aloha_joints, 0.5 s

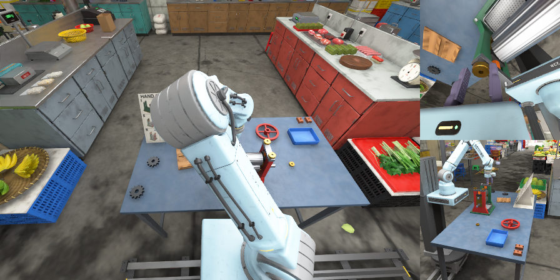R joints -62 38 -68 122 29 61 159, 457 86 250, 0 0 -100, -48 -88 0, 37. Torso joints 594. Base. Head 0 49. Camera 17 184 779, 65 0 -76, 0 -100 0
[-1.083, 0.660, -1.193, 2.126, 0.514, 1.073, 2.773, 0.51, 0.594, 0.000, 0.000, 0.000, -0.002, 0.860]

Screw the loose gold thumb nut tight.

[-1.020, 0.606, -1.101, 2.115, 0.458, 1.014, 2.548, 0.56, 0.594, 0.000, 0.000, 0.000, -0.003, 0.860]
